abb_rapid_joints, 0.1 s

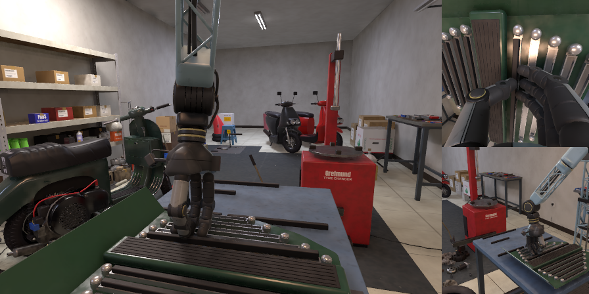R joints -24 91 -37 92 103 51 21, 668 10 879, 3 26 -96, -13 -96 -26, 3, tips 0 -8 172, 30 12 178, 0 19 178, -30 12 178. Torso joints 917. Camera 524 501 1142, 14 -97 -18, -99 -13 -2
MoveAbsJ [-24.5,90.9,-37.2,92.2,103.3,51.3,21.2], vmax, fine, tool0;
g_MoveTo 3.4;
Set_thumb [0.0,-8.2,172.3];
Set_index [30.3,12.4,177.8];
Set_middle [0.0,18.5,177.7];
Set_ring [-30.3,12.4,178.0];
Set_torso [917.1];

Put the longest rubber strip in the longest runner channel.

MoveAbsJ [-24.6,90.3,-37.3,92.8,103.0,51.3,21.2], vmax, fine, tool0;
g_MoveTo 4.0;
Set_thumb [0.0,-8.2,172.8];
Set_index [30.3,11.9,177.7];
Set_middle [0.0,18.4,177.8];
Set_ring [-30.3,11.8,177.7];
